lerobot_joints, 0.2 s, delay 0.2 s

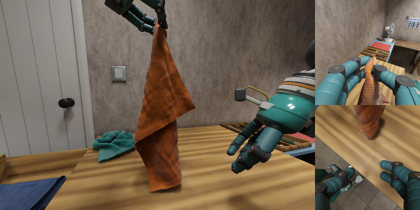R joints 35 69 -22 128 84 -77 99, 385 -201 954, 21 43 -88, 74 -66 -15, 44, tips 0 -31 145, 12 30 146, -12 30 147. L joints 78 43 -30 111 66 -56 112, 512 -49 1269, 53 -81 -26, -84 -54 -1, 0, tips 0 9 145, 12 -2 147, -12 0 147. Torso joints 484. Base. Head -6 9. Camera 200 -9 1100, 98 -10 -15, -10 -99 0
{"right_j1.pos": 35.2, "right_j2.pos": 68.7, "right_j3.pos": -21.5, "right_j4.pos": 127.6, "right_j5.pos": 84.0, "right_j6.pos": -76.7, "right_j7.pos": 98.8, "right_grip.pos": 35, "right_thumb_x.pos": 0.0, "right_thumb_y.pos": -31.2, "right_thumb_z.pos": 145.4, "right_index_x.pos": 11.5, "right_index_y.pos": 29.9, "right_index_z.pos": 146.2, "right_middle_x.pos": -11.5, "right_middle_y.pos": 30.1, "right_middle_z.pos": 146.8, "left_j1.pos": 77.6, "left_j2.pos": 43.0, "left_j3.pos": -30.3, "left_j4.pos": 111.0, "left_j5.pos": 65.7, "left_j6.pos": -55.9, "left_j7.pos": 112.0, "left_grip.pos": 0, "left_thumb_x.pos": 0.0, "left_thumb_y.pos": 9.0, "left_thumb_z.pos": 145.0, "left_index_x.pos": 11.5, "left_index_y.pos": -2.3, "left_index_z.pos": 146.5, "left_middle_x.pos": -11.5, "left_middle_y.pos": -0.5, "left_middle_z.pos": 146.5, "t1.pos": 484.3, "forward.pos": 0.0, "left.pos": 0.0, "turn_left.pos": 0.0, "pan.pos": -5.7, "tilt.pos": 8.7}

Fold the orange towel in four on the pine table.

{"right_j1.pos": 24.1, "right_j2.pos": 72.1, "right_j3.pos": -9.7, "right_j4.pos": 124.9, "right_j5.pos": 94.1, "right_j6.pos": -67.8, "right_j7.pos": 77.3, "right_grip.pos": 35, "right_thumb_x.pos": 0.0, "right_thumb_y.pos": -31.4, "right_thumb_z.pos": 145.4, "right_index_x.pos": 11.5, "right_index_y.pos": 30.1, "right_index_z.pos": 146.2, "right_middle_x.pos": -11.5, "right_middle_y.pos": 30.4, "right_middle_z.pos": 146.8, "left_j1.pos": 77.6, "left_j2.pos": 43.1, "left_j3.pos": -30.3, "left_j4.pos": 111.0, "left_j5.pos": 65.6, "left_j6.pos": -55.9, "left_j7.pos": 112.1, "left_grip.pos": 0, "left_thumb_x.pos": 0.0, "left_thumb_y.pos": -17.1, "left_thumb_z.pos": 129.5, "left_index_x.pos": 11.5, "left_index_y.pos": 19.1, "left_index_z.pos": 133.9, "left_middle_x.pos": -11.5, "left_middle_y.pos": 20.7, "left_middle_z.pos": 133.6, "t1.pos": 484.3, "forward.pos": 0.1, "left.pos": 0.0, "turn_left.pos": 0.0, "pan.pos": -5.7, "tilt.pos": 8.7}
